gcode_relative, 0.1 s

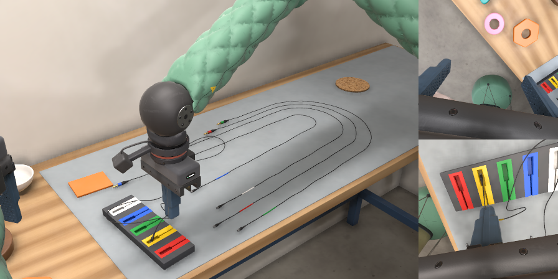R 706 -87 59, 0 -1 -100, 85 -52 0, 0. L 815 239 235, 0 0 -100, 0 -100 0, 110. Camera 435 579 639, 25 -82 -52, -96 -29 0

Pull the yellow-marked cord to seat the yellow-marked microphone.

T1 G91 G1 X-1.7 Y-3.8 Z-6.8 A0.0 B0.0 C0.0 S0.2
T2 G91 G1 X0.4 Y-0.2 Z-0.2
